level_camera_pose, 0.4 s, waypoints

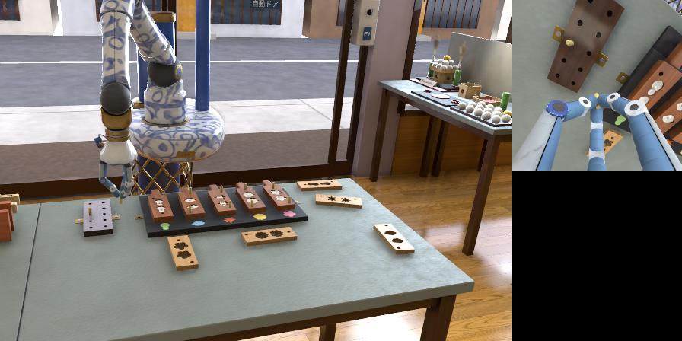R -327 566 1206, -1 100 0, 95 0 30, 2, tips 0 -8 145, 8 4 146, -9 5 146. Base. Camera 664, 2 37 93, 100 -5 0
R418642551499600500595500530002t500500500i500500500m500500500 B500500500

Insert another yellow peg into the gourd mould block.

R441644556500600501595500531001t500513492i482491488m517491488
